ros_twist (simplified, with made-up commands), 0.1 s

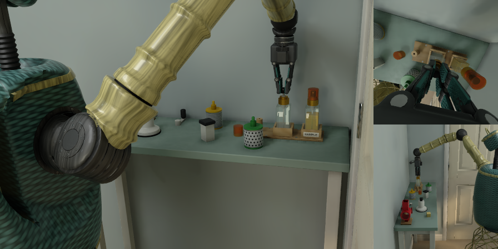R 827 -313 174, 0 0 -100, 26 -97 0, 13. Camera -430 -871 544, 74 58 -34, 60 -80 -7

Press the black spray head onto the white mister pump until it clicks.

twist: {linear: {x: 0.004, y: -0.004, z: 0.009}, angular: {x: 0.00, y: 0.00, z: 0.00}}
gripper: {position: 0.000}
